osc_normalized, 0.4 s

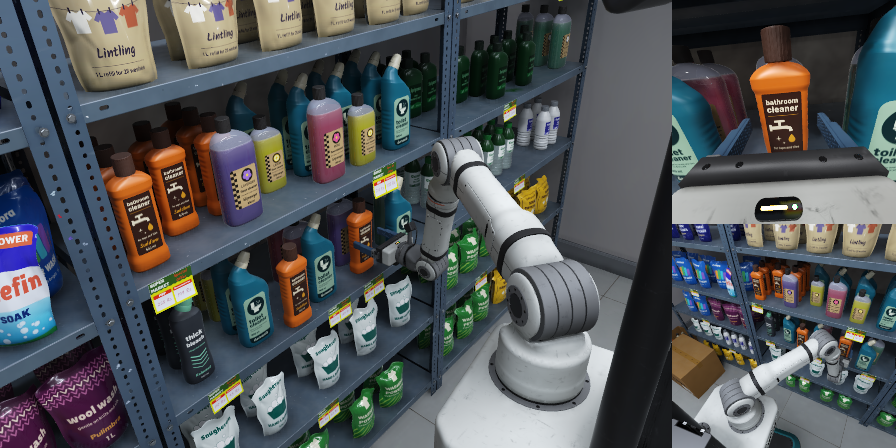R 660 -387 122, 99 -14 0, -14 -99 0, 94. Base. Camera -80 721 921, 54 -69 -49, -81 -58 -6

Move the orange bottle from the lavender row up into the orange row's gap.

[0.190, -0.028, -0.003, 0.000, 0.000, 0.000, -0.71, 0.000, 0.000, 0.000]
